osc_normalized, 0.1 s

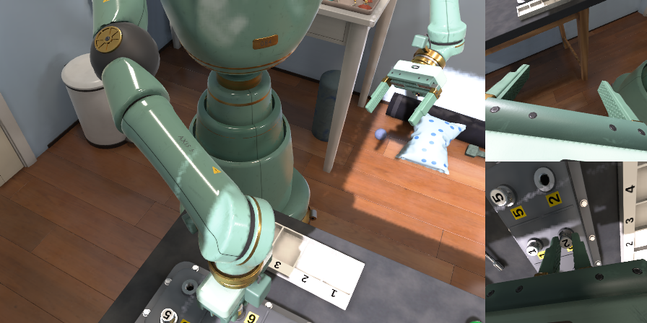R 627 -261 65, -1 0 -100, -55 83 0, 19. L 350 220 55, 35 -79 -49, -91 -18 -37, 110. Camera 870 -352 670, -62 26 -74, 38 92 0

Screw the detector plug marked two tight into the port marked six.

[0.001, 0.000, 0.000, 0.004, 0.010, -0.066, 0.44, 0.000, 0.000, 0.000, 0.000, 0.000, 0.000, -1.00]
